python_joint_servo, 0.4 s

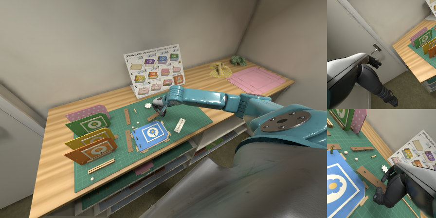R joints 36 57 -46 110 35 -62 44, 493 -294 56, -1 0 -100, 100 6 0, 9, tips 18 29 107, 18 64 108, 6 44 65. L joints 0 88 51 121 93 -98 30, 361 417 413, 0 0 -100, -100 0 0, 96, tips 15 12 123, 21 -106 124, 4 -106 125. Torso joints 336. Base. Head -37 47. Camera 122 -48 572, 54 -41 -73, -60 -80 0
right.servo_j([0.625, 0.989, -0.806, 1.924, 0.609, -1.076, 0.772])
right.gripper.move(0.009)
right.move_thumb(0.018, 0.029, 0.107)
right.move_index(0.018, 0.064, 0.108)
right.move_middle(0.006, 0.044, 0.065)
left.servo_j([0.001, 1.533, 0.887, 2.110, 1.619, -1.704, 0.515])
left.gripper.move(0.096)
left.move_thumb(0.015, 0.012, 0.123)
left.move_index(0.021, -0.106, 0.124)
left.move_middle(0.004, -0.106, 0.125)
torso.move(0.336)
base.move(0.000, 0.000, 0.000)
head.move(-0.644, 0.821)

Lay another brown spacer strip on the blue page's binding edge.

right.servo_j([0.747, 0.950, -0.930, 1.880, 0.990, -0.916, 0.139])
right.gripper.move(0.000)
right.move_thumb(0.019, 0.038, 0.102)
right.move_index(0.019, 0.054, 0.104)
right.move_middle(0.006, 0.045, 0.063)
